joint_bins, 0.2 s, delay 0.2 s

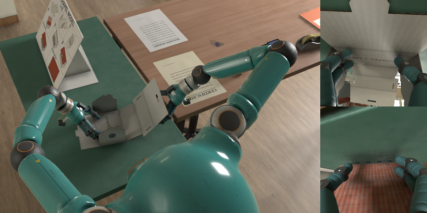R joints 124 111 -137 125 150 -23 -172, 399 -277 901, 35 67 -65, -88 47 1, 80, tips 0 -49 145, 12 48 146, -12 48 146. L joints 101 25 -83 52 -46 74 7, 506 -89 871, -41 -52 -75, 84 -54 -8, 78, tips 0 48 145, 12 -47 147, -12 -47 147. Torso joints 437. Base. Camera -263 407 1993, 45 -49 -75, -70 -71 5

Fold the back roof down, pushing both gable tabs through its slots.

114 118 160 132 107 130 168 162 128 128 128 128 128 128 128 128 128 128 128 128 128 128 128 128 128 128 128 128 128 128 128 128 128 128 128 128 128 128
